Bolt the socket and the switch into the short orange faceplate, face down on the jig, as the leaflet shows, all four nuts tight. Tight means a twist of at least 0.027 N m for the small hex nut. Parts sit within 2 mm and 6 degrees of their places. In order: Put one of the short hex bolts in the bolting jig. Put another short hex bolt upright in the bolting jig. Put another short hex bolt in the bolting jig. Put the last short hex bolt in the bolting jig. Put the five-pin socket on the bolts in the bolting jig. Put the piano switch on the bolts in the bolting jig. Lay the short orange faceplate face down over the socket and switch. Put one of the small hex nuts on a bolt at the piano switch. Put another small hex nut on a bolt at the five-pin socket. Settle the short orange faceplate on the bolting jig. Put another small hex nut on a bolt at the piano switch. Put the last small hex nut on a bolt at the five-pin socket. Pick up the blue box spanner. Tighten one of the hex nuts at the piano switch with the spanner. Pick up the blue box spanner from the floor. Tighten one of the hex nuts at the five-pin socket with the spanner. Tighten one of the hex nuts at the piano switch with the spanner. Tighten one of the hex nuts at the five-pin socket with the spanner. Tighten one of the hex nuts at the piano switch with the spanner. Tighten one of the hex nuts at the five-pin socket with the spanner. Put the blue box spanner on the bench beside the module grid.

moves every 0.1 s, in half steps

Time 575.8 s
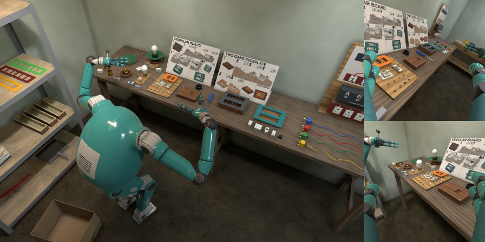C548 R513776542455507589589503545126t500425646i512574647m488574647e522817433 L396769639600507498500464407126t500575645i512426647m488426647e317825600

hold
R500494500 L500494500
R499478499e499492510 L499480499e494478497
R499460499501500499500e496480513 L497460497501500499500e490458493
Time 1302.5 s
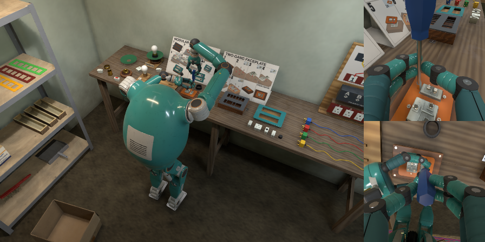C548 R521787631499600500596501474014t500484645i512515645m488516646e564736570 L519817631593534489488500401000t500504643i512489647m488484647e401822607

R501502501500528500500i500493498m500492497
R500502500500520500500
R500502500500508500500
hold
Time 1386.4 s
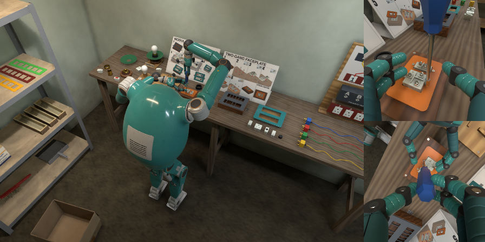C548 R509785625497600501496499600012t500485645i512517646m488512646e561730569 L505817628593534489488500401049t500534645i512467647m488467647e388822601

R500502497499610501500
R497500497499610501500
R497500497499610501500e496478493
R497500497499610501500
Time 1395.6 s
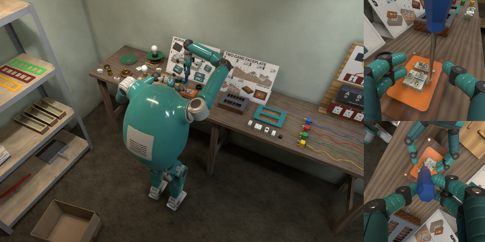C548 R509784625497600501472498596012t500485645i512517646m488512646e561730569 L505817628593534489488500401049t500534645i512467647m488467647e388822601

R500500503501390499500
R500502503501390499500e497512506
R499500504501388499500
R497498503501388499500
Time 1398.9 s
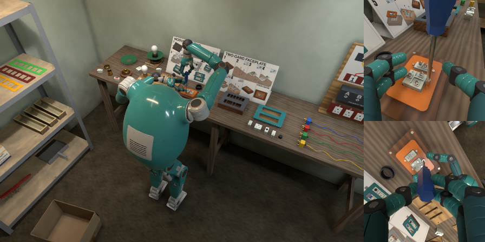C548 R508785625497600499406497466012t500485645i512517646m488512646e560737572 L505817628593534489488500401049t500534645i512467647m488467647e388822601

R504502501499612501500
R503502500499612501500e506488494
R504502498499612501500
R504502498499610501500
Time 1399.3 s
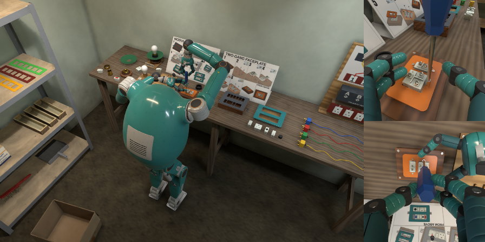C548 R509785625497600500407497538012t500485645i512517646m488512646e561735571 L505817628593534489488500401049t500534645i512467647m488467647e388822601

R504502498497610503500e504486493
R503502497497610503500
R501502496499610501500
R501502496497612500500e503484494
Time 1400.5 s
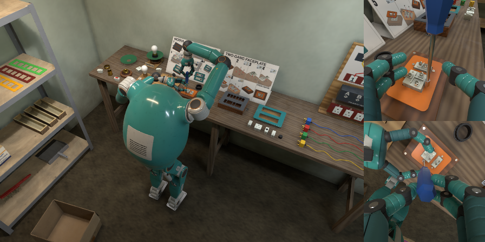C548 R508785624499600502599501515012t500485644i512517646m488512646e560723567 L505817628593534489488500401049t500534645i512467647m488467647e388822601

R497502500497602500500
R497502500499562501500
R499502501500522500500
R500502500500504500500
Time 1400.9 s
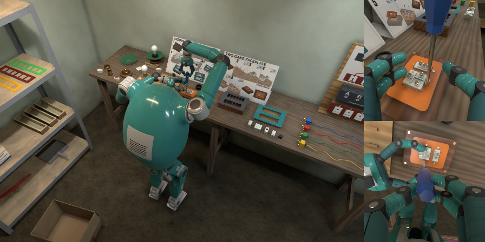C548 R508785624500600501597501476012t500485644i512517646m488512646e558721567 L505817628593534489488500401049t500534645i512467647m488467647e388822601

hold
hold
R500498500500500500500
R500494500500494500500
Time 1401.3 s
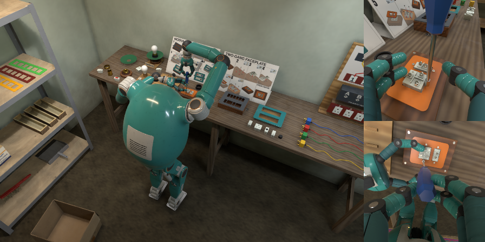C548 R508785623499600501597501476012t500485644i512517646m488512646e558721567 L505817628593534489488500401049t500534645i512467647m488467647e388822601

R500494500500456500500
R501496501501414499500e506512503
R504500501501394499500
R504500501501390499500
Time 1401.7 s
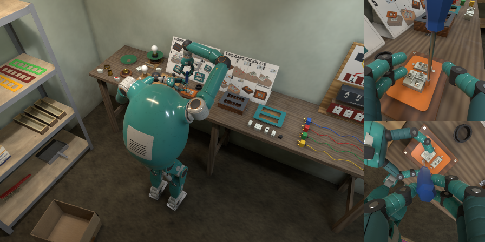C548 R509785624499600501593501538012t500485644i512517646m488512646e560723568 L505817628593534489488500401049t500534645i512467647m488467647e388822601

R503500503501388499500e509518503
R503498503501388499500
R503498503501390499500
R502500504501390499500e503514503
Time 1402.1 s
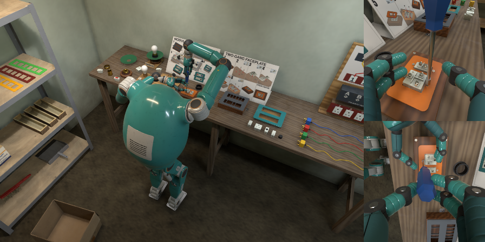C548 R509784624498600502544500590012t500485644i512517646m488512646e561728568 L505817628593534489488500401049t500534645i512467647m488467647e388822601

R500502503501388499500
R499500504503388500500
R499500504501388499500
R499500504501390499500e497512506
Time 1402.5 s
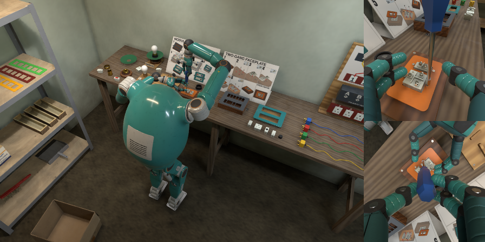C548 R509784625497600501453498588012t500485644i512517646m488512646e562732570 L505817628593534489488500401049t500534645i512467647m488467647e388822601

R497500503501390499500
R496500502501390499500
R496500502501388499500
R496500502503388500500e496508504
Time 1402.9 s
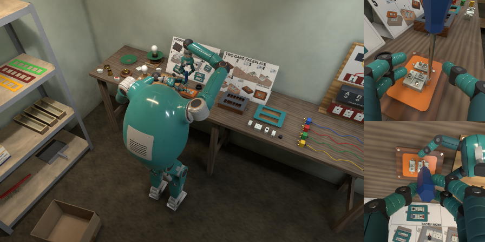C548 R508784625497600499406497534012t500485644i512517646m488512646e561735571 L505817628593534489488500401049t500534645i512467647m488467647e388822601

R497500500503390500500
R497498500503390497500
R496500499503390497500
R496500499501388499500e497508503
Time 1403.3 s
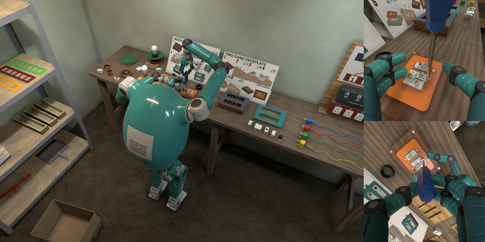C548 R508784625498600499417498445012t500485644i512517646m488512646e560737572 L505817628593534489488500401049t500534645i512467647m488467647e388822601

R497502497501388499500
R498500496501390499500
R498498496501390499500e500504500
R500498497501388499500
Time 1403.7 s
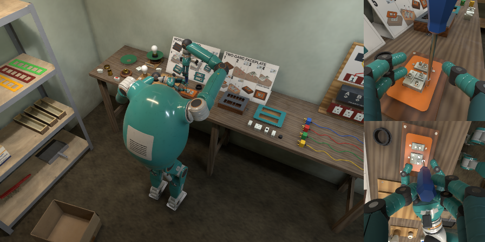C548 R507784625499600499485499401012t500485644i512517646m488512646e559739573 L505817628593534489488500401049t500534645i512467647m488467647e388822601

R500498497503388497500
R500502497501398499500
R500500497500438500500
R500500497500478500500
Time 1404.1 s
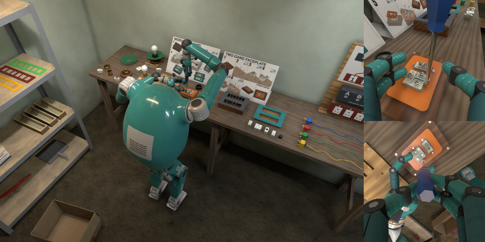C548 R507784624499600499543500410012t500485644i512517646m488512646e560741573 L505817628593534489488500401049t500534645i512467647m488467647e388822601

hold
R500500500
R500500500500500500500
R500502500500498500500t500516493i500482492m500489495
R500506500
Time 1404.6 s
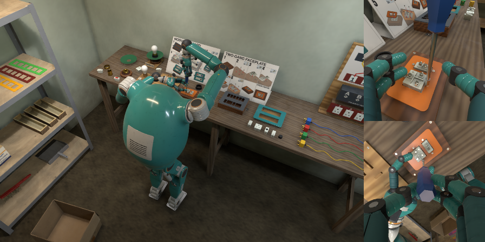C548 R507785624500600499544500410012t500485644i512517646m488512646e560741573 L505817628593534489488500401049t500534645i512467647m488467647e388822601

R500506500500498500500e501496499
R499504501500504500500
R499502501500540500500
R499502501499576501500
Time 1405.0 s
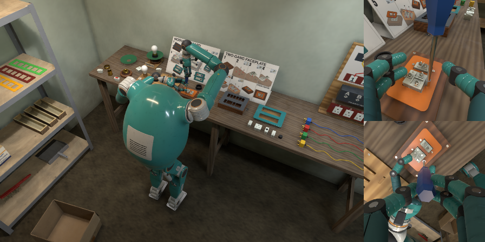C548 R507785624500600499525500403012t500485645i512517646m488511646e560740573 L505817628593534489488500401049t500534645i512467647m488467647e388822601

R499502504499594501500
R499502504499598501500e499492499
R500502503499598501500
R502502504499590501500
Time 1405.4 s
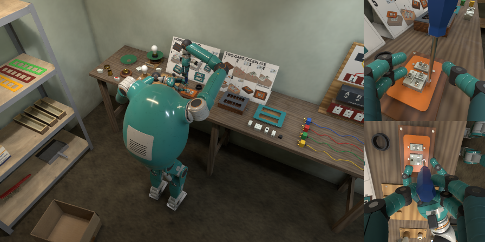C548 R507785625498600499455498411012t500485645i512517646m488511646e559739573 L505817628593534489488500401049t500534645i512467647m488467647e388822601

R500502503499556501500
R500502500500520500500
R500502500
hold
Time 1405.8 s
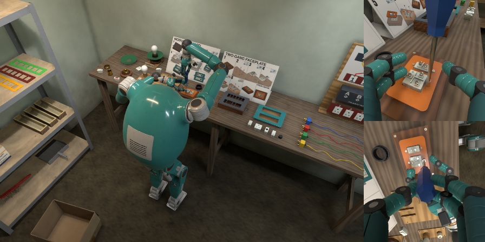C548 R507785625498600499440498420012t500485645i512517646m488511646e559739573 L505817628593534489488500401049t500534645i512467647m488467647e388822601

hold
R501500501500500500500
hold
R500500500500500500500
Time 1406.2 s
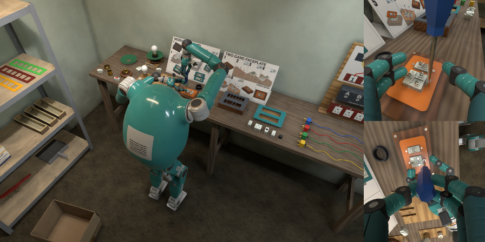C548 R507785625498600499440498420012t500485645i512517646m488511646e559739573 L505817628593534489488500401049t500534645i512467647m488467647e388822601

R500502500500506500500
R501502501500540500500e501492499
R502502504499576501500
R502502504499594501500
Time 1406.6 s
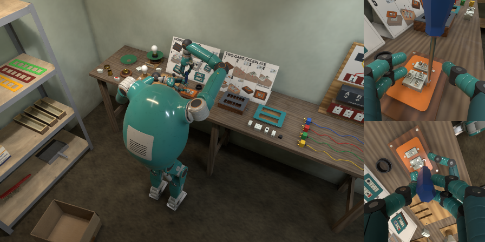C548 R507785626498600499415497448012t500485645i512517646m488511646e559738573 L505817628593534489488500401049t500534645i512467647m488467647e388822601

R503502503499598501500
R504502501499598501500e503488494
R504502501499590501500
R501502501499556501500
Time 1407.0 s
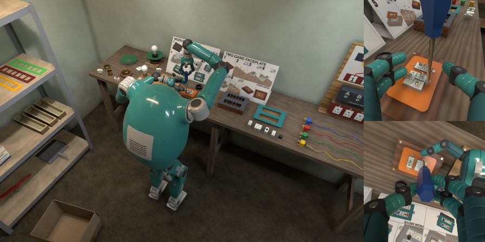C548 R508785626497600500401497513012t500485645i512517646m488511646e560736572 L505817628593534489488500401049t500534645i512467647m488467647e388821601

R500504500500520500500
R500502500
hold
hold
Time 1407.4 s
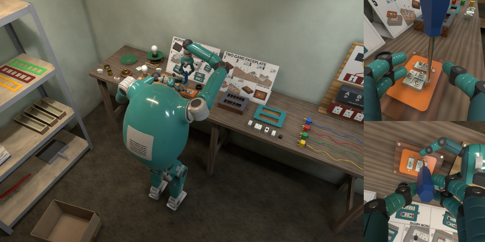C548 R508785626497600500401497517012t500485645i512517646m488511646e560736572 L505817628593534489488500401049t500534645i512467647m488467647e388822601

R500500500500500500500
R500500500500502500500
hold
R501502501500506500500
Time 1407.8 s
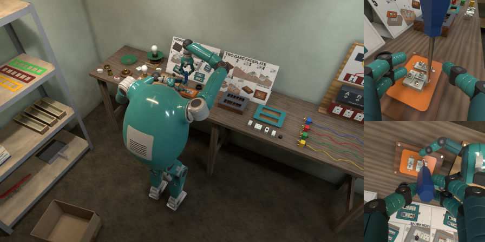C548 R508785626497600500402497518012t500485645i512517646m488511646e560736572 L505817628593534489488500401049t500534645i512467647m488467647e388822601

R501502501499540501500
R503502500499580501500e504490496
R504502498499598501500
R504502498499602501500
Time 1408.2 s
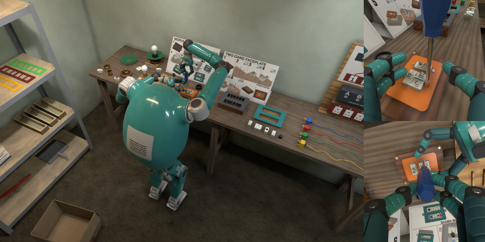C548 R509786626497600500428498570012t500485645i512517646m488511646e561735571 L505817628593534489488500401049t500534645i512467647m488467647e388822601

R504500498499602501500e504486493
R504500498499594501500
R501500499499558501500
R500500500500522500500
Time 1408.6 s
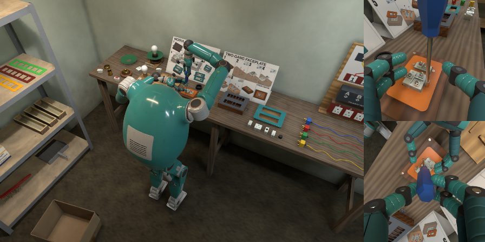C548 R509786626497600501475499597012t500485645i512517646m488511646e561733570 L505817628593534489488500401049t500534645i512467647m488467647e388822601

hold
hold
hold
Lt500495500i500505500m500505500
